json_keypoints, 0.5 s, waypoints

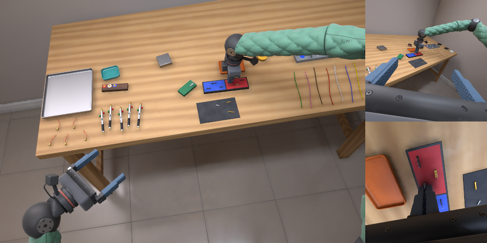R 811 -614 27, 3 4 -100, -74 67 0, 4. L 766 31 316, -1 -99 -14, -100 0 9, 110. Camera 356 81 1089, 38 -33 -86, -74 -67 -7
{"right": {"points": [806.9, -618.5, 147.1, 819.6, -622.0, 27.2, 802.3, -606.2, 27.2]}, "left": {"points": [767.2, 149.4, 332.8, 701.6, 30.2, 322.2, 831.1, 30.9, 310.7]}}

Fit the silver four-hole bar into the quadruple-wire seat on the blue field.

{"right": {"points": [813.4, -611.2, 180.6, 827.0, -615.4, 60.8, 808.2, -598.2, 60.8]}, "left": {"points": [766.8, 149.6, 333.1, 701.3, 30.3, 322.4, 830.8, 31.0, 311.0]}}
